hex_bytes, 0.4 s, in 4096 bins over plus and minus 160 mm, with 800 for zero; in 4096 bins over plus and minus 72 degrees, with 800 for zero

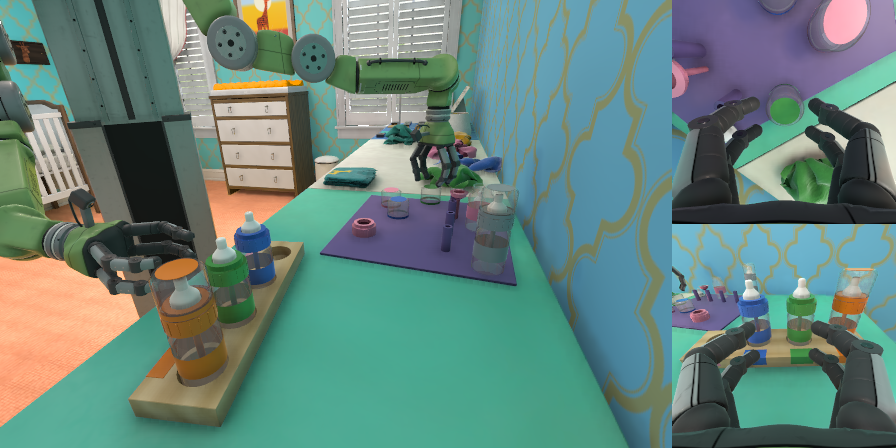R -255 226 410, 98 14 -15, -15 0 -99, 61, tips 19 -39 147, 18 38 146, -18 38 147, -18 -39 147. L 251 246 841, -1 100 0, -57 -1 82, 53, tips 19 34 146, 18 -35 147, -18 -35 147, -18 35 146. Base. Camera 322, -2 40 92, 100 5 0

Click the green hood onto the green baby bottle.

80080080080080080083780080080080080080080080080080080080080281293680B7FC8009527FE7E980080081180080081E8008007F3800800800800
